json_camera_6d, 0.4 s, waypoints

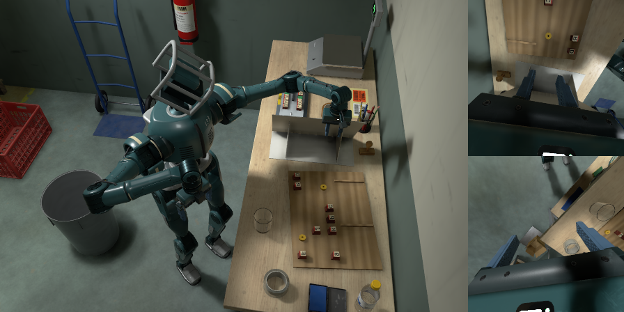R -135 183 1443, 3 65 76, 72 -54 44, 110. L 416 -95 1690, 3 65 76, -99 -10 13, 40. Base. Camera 1560, -3 -65 -76
{"right": {"position": [-0.135, 0.183, 1.443], "rotation": [-0.695, -0.537, 0.479, 0.719, -0.542, 0.436], "gripper": 0.110}, "left": {"position": [0.416, -0.095, 1.690], "rotation": [-0.164, 0.756, -0.634, -0.986, -0.103, 0.132], "gripper": 0.040}, "base": [0.000, 0.000, 0.000]}

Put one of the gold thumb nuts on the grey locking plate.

{"right": {"position": [-0.135, 0.183, 1.443], "rotation": [-0.695, -0.536, 0.480, 0.719, -0.542, 0.435], "gripper": 0.110}, "left": {"position": [0.370, 0.042, 1.653], "rotation": [-0.131, 0.756, -0.642, -0.991, -0.082, 0.106], "gripper": 0.040}, "base": [0.000, 0.000, 0.000]}
